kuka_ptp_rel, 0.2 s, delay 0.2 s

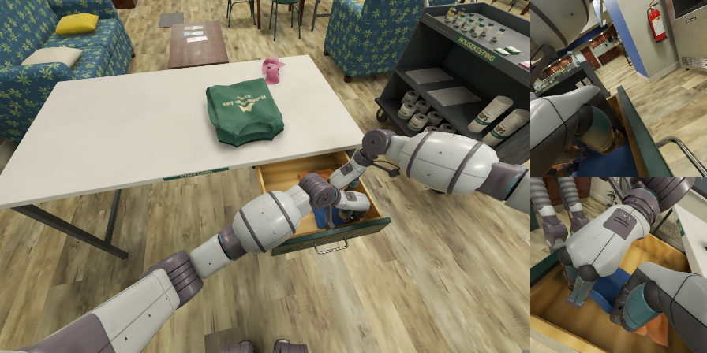R joints 78 56 -81 92 96 -65 -73, 602 -297 712, -3 -20 -98, -20 96 -19, 0, tips 23 42 153, 30 62 155, 6 61 153. L joints 48 6 -59 93 45 -54 -21, 504 -317 716, -2 -25 -97, -20 95 -24, 0, tips 21 -43 154, 31 -62 155, 6 -65 154. Torso joints 475. Base. Head 0 55. Camera 191 0 1426, 57 0 -82, 0 -100 0

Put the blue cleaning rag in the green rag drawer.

R: PTP_REL {A1 -0.04, A2 0.13, A3 0.08, A4 -0.08, A5 0.09, A6 -0.08, A7 -0.22}
L: PTP_REL {A1 0.01, A2 -0.24, A3 -0.07, A4 -0.20, A5 -0.16, A6 0.05, A7 0.07}
L: GRIP(0.0)
